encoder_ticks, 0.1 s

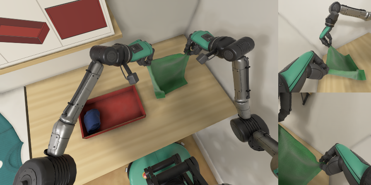R joints 34 21 -3 113 19 -85 8, 589 -255 205, 27 0 -96, 96 4 27, 0, tips 16 33 124, 25 47 125, 4 49 126, -13 47 122, -27 49 109. L joints 84 26 -68 79 101 -54 -32, 579 -51 229, 8 -29 -95, -25 92 -30, 0, tips 13 -41 124, 22 -46 124, 5 -49 127, -12 -47 122, -28 -49 109. Torso joints 239. Base. Camera 300 103 676, 35 -14 -93, -38 -93 0
2436,2288,2017,3334,2265,1085,2145,0,16,33,124,25,47,125,4,49,126,-13,47,122,-27,49,109,3000,2348,1271,2943,3198,1431,1678,0,13,-41,124,22,-46,124,5,-49,127,-12,-47,122,-28,-49,109,239,0,0,2048

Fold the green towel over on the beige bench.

2448,2294,2028,3349,2270,1074,2146,0,17,57,115,20,36,119,4,40,122,-13,47,122,-27,49,109,3008,2347,1281,2946,3195,1439,1696,0,18,-65,114,20,-36,120,5,-40,122,-12,-48,122,-28,-50,109,239,0,0,2048
